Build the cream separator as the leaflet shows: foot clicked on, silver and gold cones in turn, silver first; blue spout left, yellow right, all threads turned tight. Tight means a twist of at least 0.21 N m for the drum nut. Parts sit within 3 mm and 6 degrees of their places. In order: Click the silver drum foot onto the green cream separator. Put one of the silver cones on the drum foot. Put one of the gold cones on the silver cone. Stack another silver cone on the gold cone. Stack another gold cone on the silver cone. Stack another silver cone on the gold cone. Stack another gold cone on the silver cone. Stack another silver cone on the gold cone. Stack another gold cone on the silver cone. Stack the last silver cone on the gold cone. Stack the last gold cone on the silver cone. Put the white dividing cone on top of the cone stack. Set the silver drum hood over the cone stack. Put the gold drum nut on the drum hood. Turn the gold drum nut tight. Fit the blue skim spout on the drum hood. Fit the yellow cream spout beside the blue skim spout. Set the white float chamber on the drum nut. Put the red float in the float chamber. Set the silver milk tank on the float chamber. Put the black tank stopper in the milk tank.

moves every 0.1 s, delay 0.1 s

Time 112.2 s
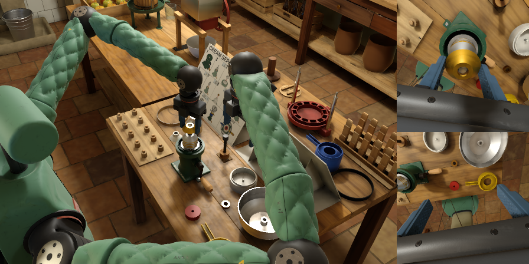C541 R533692455500600500555500417110e546669334 L495737511500600500584500445056e394665585

L499517500e508509501
L499510500
L499504500
hold
hold
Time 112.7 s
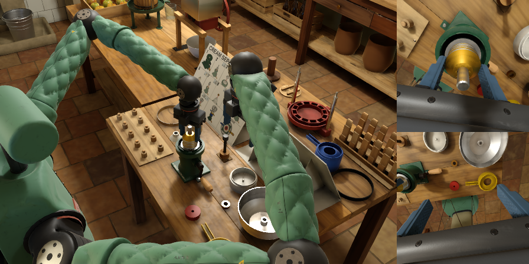C541 R533692455500600500555500417110e546669334 L495745512500600500584500445056e395667586

L499499500500500500510
hold
hold
hold
L499495500
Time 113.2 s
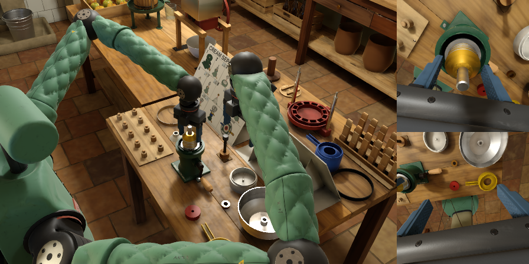C541 R533692455500600500555500417110e546669334 L495745512500600500584500445066e395667586

L498488500
L498477500
L498465501
L496462508500501500500e491490498
L493467518500502500500e485494502
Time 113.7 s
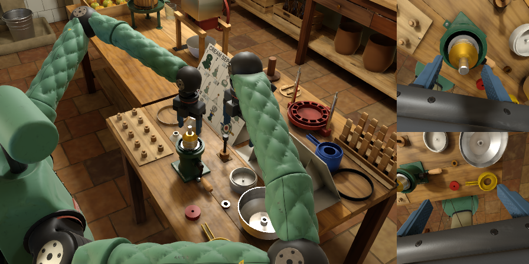C541 R533692455500600500555500417110e546669334 L495734512500600500584500445066e393664585

L489479529500504500500e479504508
L485492539500505500500e473513512
L483504544500505500500e471519514
L483513546500506500500e473523514
L484520542500506500500e476524513
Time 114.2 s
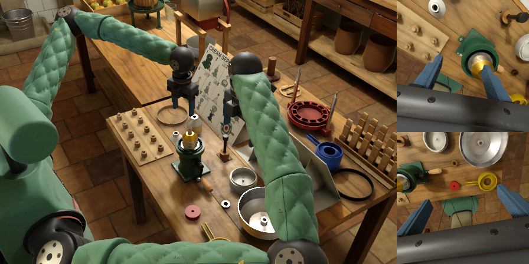C541 R533692455500600500555500417110e546669334 L488729532501600500579499438066e378666590

L485526539500505500500e480525511
L487531536501504500478e483525510
L488536531501504500500e486525509
L489540527500504500500e489525508
L491543522500503500500e493523507
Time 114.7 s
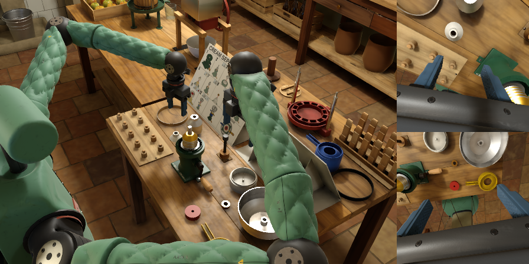C541 R533692455500600500555500417110e546669334 L481747552500600499573500431054e364679596

L494544516e500519505
L496543510501501500500
L497537506
L498525502
L499514500
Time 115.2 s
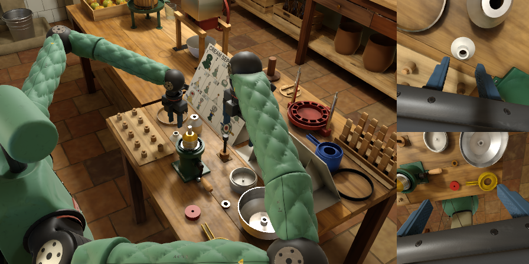C541 R533692455500600500555500417110e546669334 L478769559500600500571500429044e360690599

hold
hold
hold
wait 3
L500498498
hold
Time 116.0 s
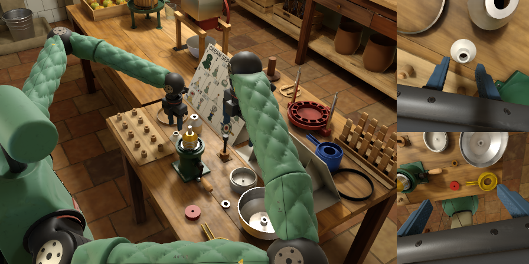C541 R533692455500600500555500417110e546669334 L478772559500600500571500429044e361692599

hold
L500499499
hold
L500499499
L500505499500501500500
L500512499
L499519500e508507501
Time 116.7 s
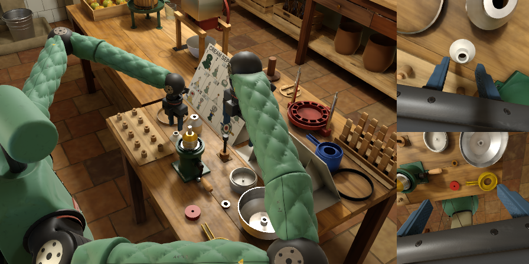C541 R533692455500600500555500417110e546669334 L479773559500600500570500429044e361692599

L499523500e509507501
L500518499
L500509498
L500502499
L499500499
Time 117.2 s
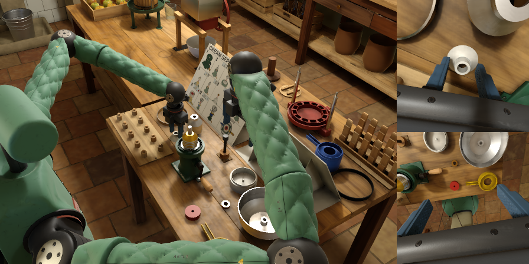C541 R533692455500600500555500417110e546669334 L479783559500600500570500429044e363695600

hold
L499498499500500500474
L500498499
hold
hold
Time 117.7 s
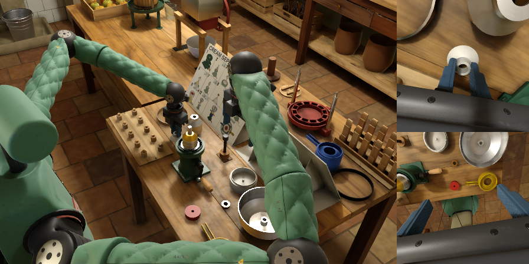C541 R533692455500600500555500417110e546669334 L479783559500600500570500429023e363695600

L499497499
L499490499
L500480499
L500465499
L501453497e500483497
L502447494e504478495
